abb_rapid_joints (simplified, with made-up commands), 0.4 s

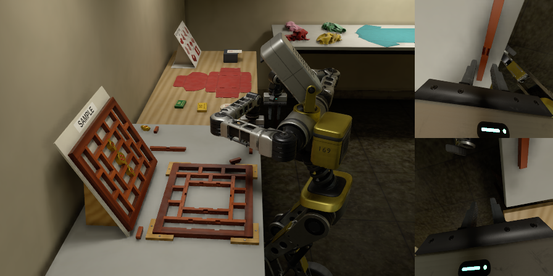R joints 95 87 -85 134 -83 97 -66, 290 -320 97, -1 0 -100, 91 41 -1, 29. L joints 89 -10 -90 87 88 -90 30, 329 -134 46, 0 1 -100, -91 -41 -1, 32. Torso joints 350. Base. Camera -379 1510 1028, 44 -76 -48, -87 -49 -2
T_ROB_R: MoveAbsJ [95.3,87.1,-85.5,134.3,-82.5,97.0,-66.5], v10, fine, tool0;
T_ROB_R: g_MoveTo 29.0;
T_ROB_L: MoveAbsJ [88.6,-9.6,-90.5,86.8,88.4,-90.1,30.3], v10, fine, tool0;
T_ROB_L: g_MoveTo 32.3;
Set_torso [350.2];
Set_base [0.0,0.0,0.0];

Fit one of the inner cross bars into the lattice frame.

T_ROB_L: MoveAbsJ [86.6,-9.6,-92.4,86.6,86.5,-88.4,30.3], v60, fine, tool0;
